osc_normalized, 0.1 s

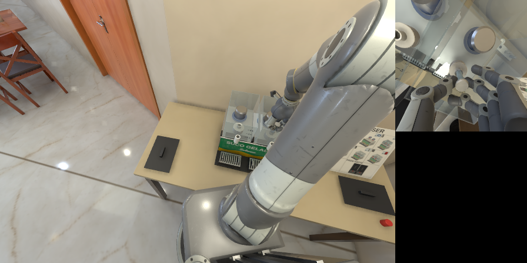R 422 -305 284, 2 -12 -99, 18 -98 12, 11, tips 0 -19 176, 30 31 178, 0 16 177, -30 -16 152. Base. Camera 11 146 921, 56 -8 -82, -15 -99 0

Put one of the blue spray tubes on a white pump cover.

[0.000, 0.000, 0.000, 0.000, 0.000, 0.000, 1.00, 0.000, 0.000, 0.000, 0.000, 0.000, 0.000, 0.000, 0.000, 0.000, 0.000, 0.000, 0.000, 0.000, 0.000, 0.000]
